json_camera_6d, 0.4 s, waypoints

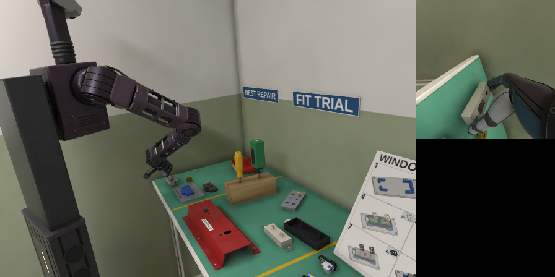R -174 187 1296, 57 70 43, -41 -21 89, 75, tips 12 -4 105, 20 84 105, 6 84 105, -8 34 51, -18 33 46. Base. Camera 549, -11 -95 -28
{"arm": {"position": [-0.174, 0.187, 1.296], "rotation": [-0.716, 0.679, -0.164, -0.405, -0.212, 0.889], "gripper": 0.075, "thumb": [0.012, -0.004, 0.105], "index": [0.020, 0.084, 0.105], "middle": [0.006, 0.084, 0.105], "ring": [-0.008, 0.034, 0.051], "little": [-0.018, 0.033, 0.046]}, "base": [0.000, 0.000, 0.000]}

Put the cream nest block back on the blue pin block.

{"arm": {"position": [-0.161, 0.140, 1.257], "rotation": [-0.716, 0.679, -0.163, -0.405, -0.213, 0.889], "gripper": 0.060, "thumb": [0.013, 0.023, 0.105], "index": [0.020, 0.071, 0.107], "middle": [0.005, 0.071, 0.105], "ring": [-0.008, 0.035, 0.047], "little": [-0.017, 0.034, 0.044]}, "base": [0.000, 0.000, 0.000]}
